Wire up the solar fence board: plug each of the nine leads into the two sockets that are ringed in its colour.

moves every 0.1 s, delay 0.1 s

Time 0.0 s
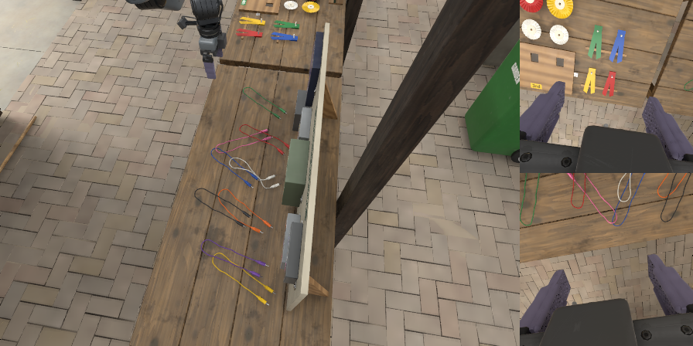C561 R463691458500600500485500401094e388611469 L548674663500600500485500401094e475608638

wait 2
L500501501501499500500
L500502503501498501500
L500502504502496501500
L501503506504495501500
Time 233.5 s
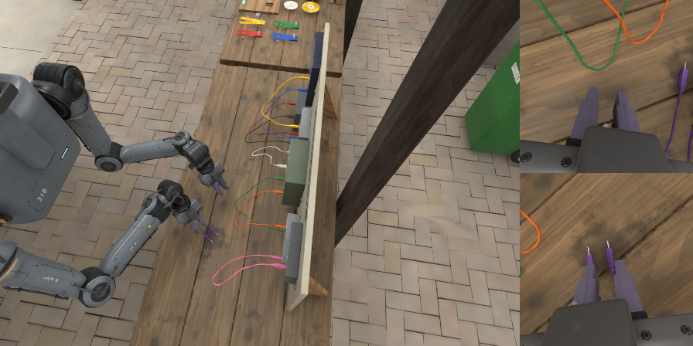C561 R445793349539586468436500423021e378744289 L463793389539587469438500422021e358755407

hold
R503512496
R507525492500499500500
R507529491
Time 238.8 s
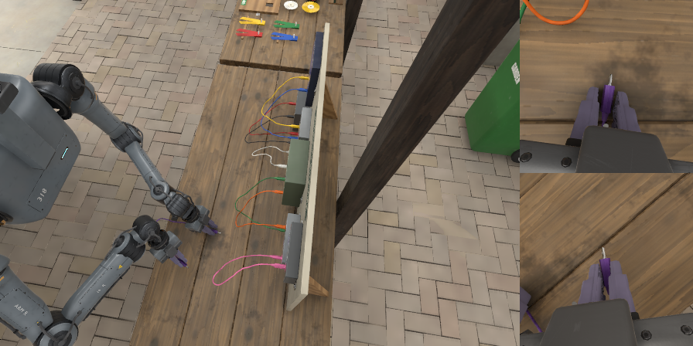C561 R430793317539586468437500423011e360741258 L453811353547587485470500404021e369754429

hold
hold
hold
hold
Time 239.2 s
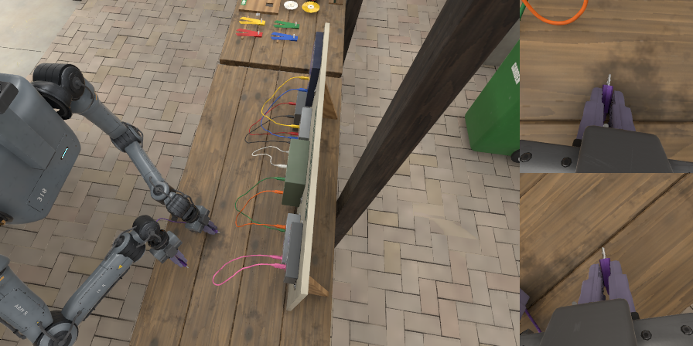C561 R430793317539586468437500423011e360741258 L453811353548587485470500404012e369754429

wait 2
R509487495500497500500 L499486501
R519473490500493500500 L501471500500499500500
R525464486500492500500 L515464498500498500500
R528460485500491500500 L528463497500497500500
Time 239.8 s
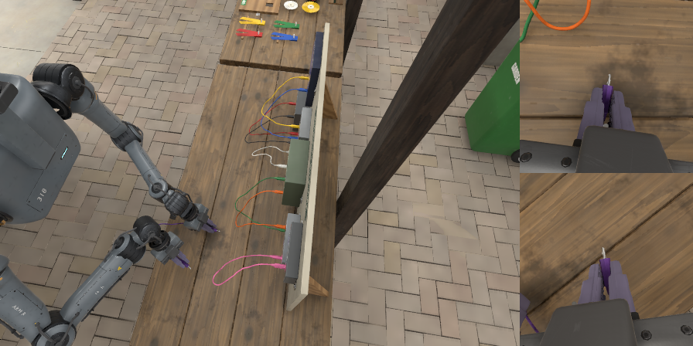C561 R435785314541587471442500419011e357743259 L454802353548587486471500404012e371754430

R530458485500490500500 L535462496500497500500
R529459485500490500500 L537463496500497500500
R529459485499491499500 L537463496500496500500
R529460484499491499500 L537463496500496500500
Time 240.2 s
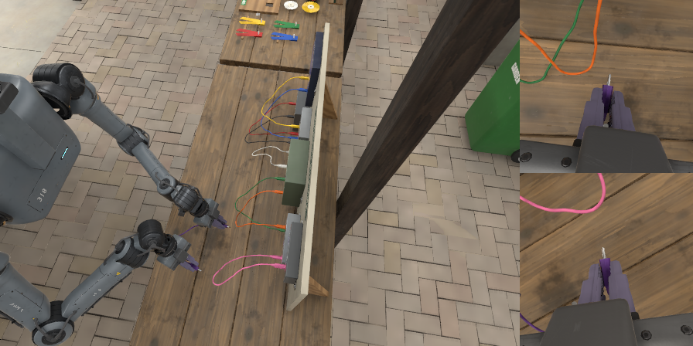C561 R449765307545587479456500410011e356748268 L471784351548587488477500403012e382752420

R529459484499491499500 L538463495501497500500
R529460485500491500500 L538464495501497500500
R533463485500491500500 L539466495500496499500
R538468485499492500500 L539468496
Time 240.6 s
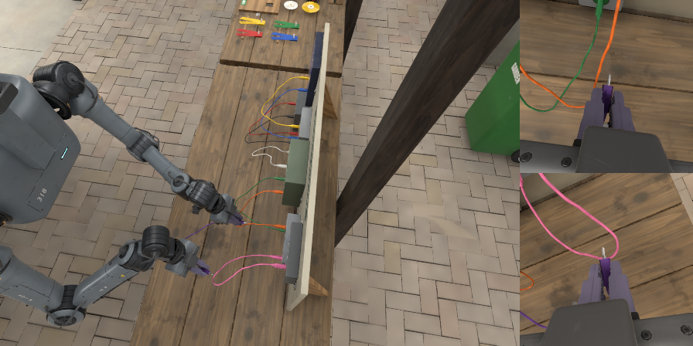C561 R463747300547587485469501405011e365749282 L488768349549587491482500402012e396745411

R541471486499494500500 L534474496500498500500
R542472486500494499500 L526481496500498500500
R542473486500494499500 L514490498
R540475487500494500500
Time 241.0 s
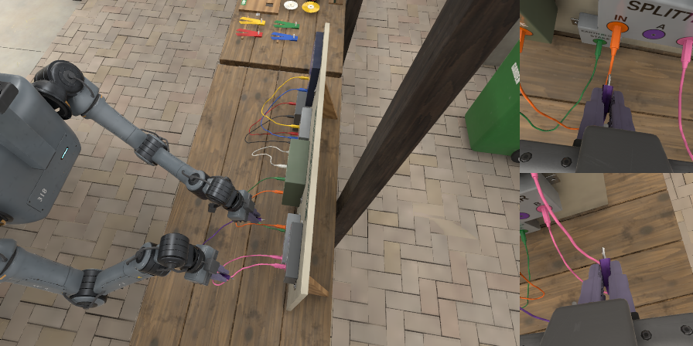C561 R482735293549587490479500402011e382741291 L500759348549587493484500401012e404738404

R534478489499495500500
R526483492499497499500
R514491495500498499500
R504498498
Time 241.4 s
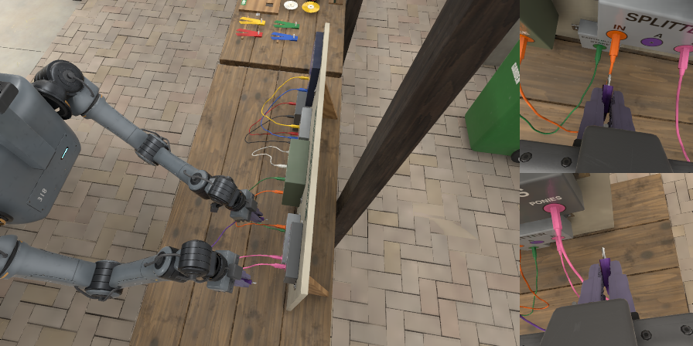C561 R493728290549587492485500401011e393733293 L500759348549587493484500401012e404738405

hold
hold
hold
hold
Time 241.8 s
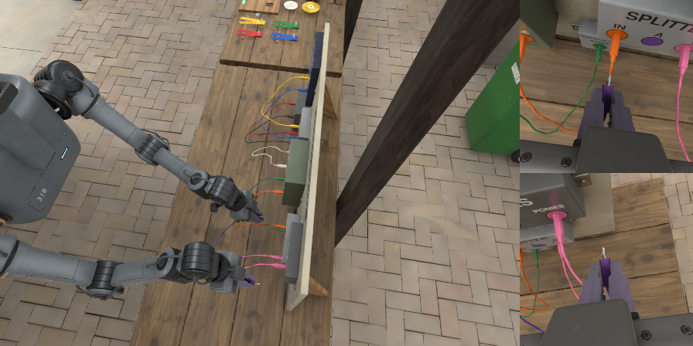C561 R493728290550586492485500401011e393733293 L500759348549587493484500401012e404738405

hold
L496509487
L494519474
L502521467
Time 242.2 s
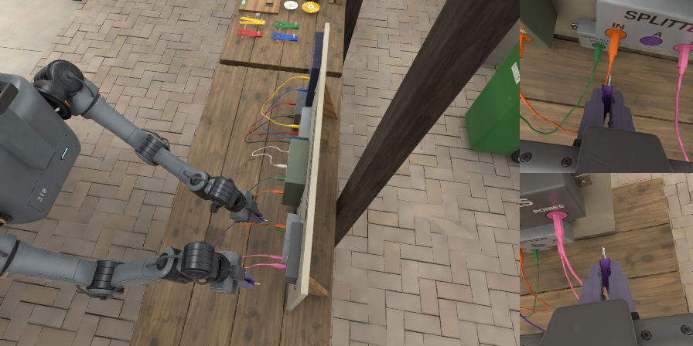C561 R493728290550587492485500401011e393734293 L498764342549587493484501401012e404737402

L514519469
L524512477
L527506486
L523501493499500500500
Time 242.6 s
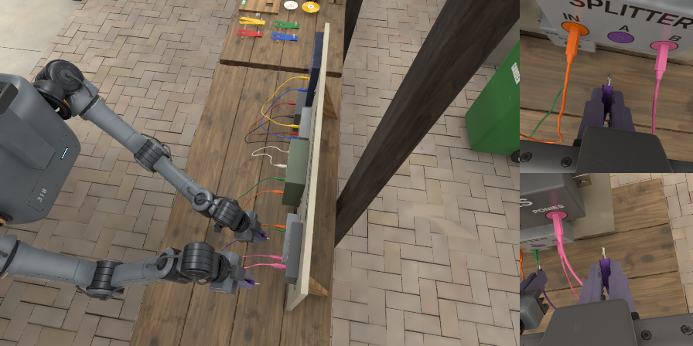C561 R493728290550586492485500401011e393734293 L507770332549587493485501401012e409729392

L517499496
L513499498
L509499499
L508499499
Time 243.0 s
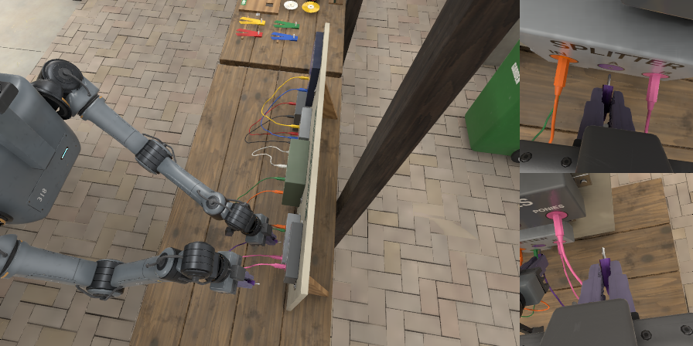C561 R493728290550586492485500401011e393734293 L513769331549587492485500401012e413723388

L508500499
L506499499
hold
hold
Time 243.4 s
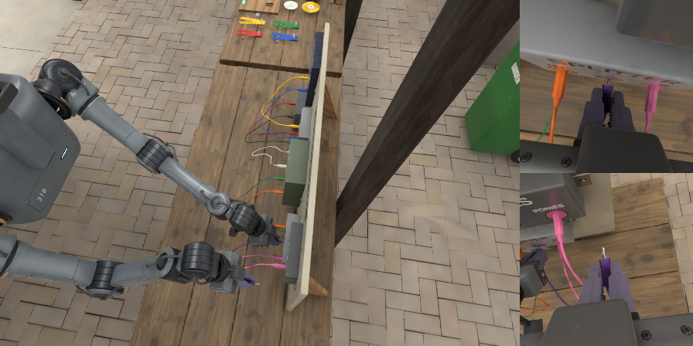C561 R493728290550587492485500401011e393734293 L515769331549587492485500401012e415720387

hold
L506498499500500499500
L510497498500500498500
L511496498
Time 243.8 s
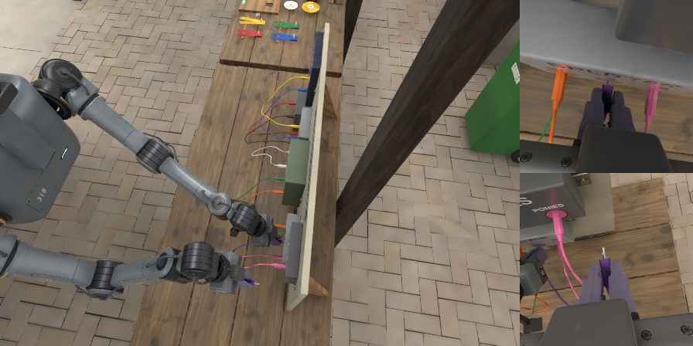C561 R493728290549587493485500401011e393733293 L516769330549587493485501401012e416718386

L512495498499500497500
L513494498
L512494498
hold
